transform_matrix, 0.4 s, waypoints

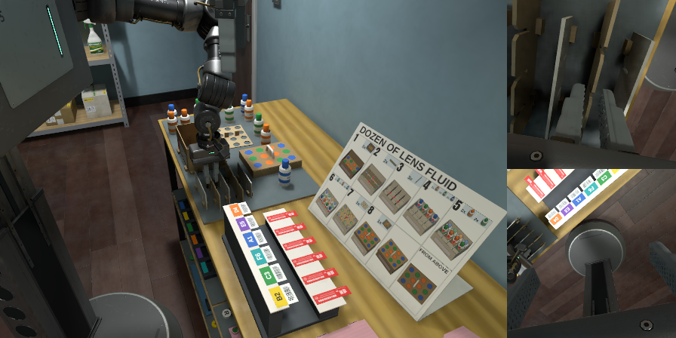R 521 -82 562, 0 0 -100, 0 -100 0, 110. L 394 235 75, 0 0 -100, -89 -46 0, 16. Base. Camera 599 -632 730, -7 81 -58, 100 9 1
right matrix: 1.000 0.000 0.000 0.521 0.000 -1.000 -0.001 -0.082 0.000 0.001 -1.000 0.562; gripper: 0.110
left matrix: 0.457 -0.889 -0.005 0.394 -0.889 -0.457 -0.001 0.235 -0.002 0.005 -1.000 0.075; gripper: 0.016
base: 0.000 0.000 0.000

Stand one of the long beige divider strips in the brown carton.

right matrix: 1.000 0.000 0.000 0.520 0.000 -1.000 -0.001 -0.083 0.000 0.001 -1.000 0.563
left matrix: 0.456 -0.890 -0.002 0.395 -0.890 -0.456 -0.001 0.235 0.000 0.002 -1.000 0.052
